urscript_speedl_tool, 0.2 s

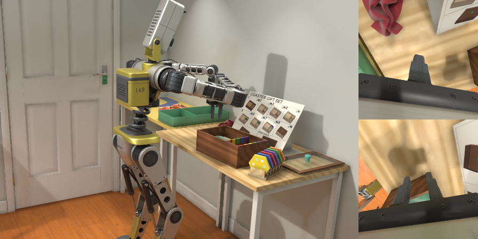R 223 536 2179, -2 100 4, 94 0 34, 32. L 245 512 2369, 20 98 -1, -3 -1 -100, 0. Base. Camera 686, 1 25 97, 100 -4 0

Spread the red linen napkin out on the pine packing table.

speedl(in_tool([0.114, 0.040, 0.030, 0.00, -0.12, 0.18]), a=5) # right
rq_move(181) # right
speedl(in_tool([0.123, -0.238, 0.039, 0.22, -0.01, -1.07]), a=5) # left
rq_move(255) # left
set_base([0.000, 0.000, 0.00])
